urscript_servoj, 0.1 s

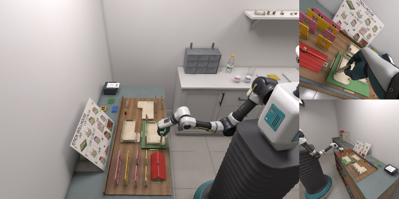R joints 15 3 98 -7 -73 14, 535 -275 138, 9 -1 -100, 96 -25 9, 0, tips 15 36 124, 16 60 125, 6 44 64, -10 41 58, -21 41 52. Torso joints 457. Base. Camera 761 528 1119, -13 -76 -63, -99 17 0
servoj([0.2691, 0.0498, 1.7173, -0.1240, -1.2703, 0.2515])
rq_move(254)
set_thumb([0.015, 0.036, 0.124])
set_index([0.016, 0.060, 0.125])
set_middle([0.006, 0.044, 0.064])
set_ring([-0.010, 0.041, 0.058])
set_little([-0.021, 0.041, 0.052])
set_torso([0.457])
set_base([0.000, 0.000, 0.0000])

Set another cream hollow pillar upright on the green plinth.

servoj([0.2840, 0.0459, 1.7000, -0.1304, -1.2922, 0.2303])
rq_move(255)
set_thumb([0.016, 0.043, 0.123])
set_index([0.017, 0.054, 0.124])
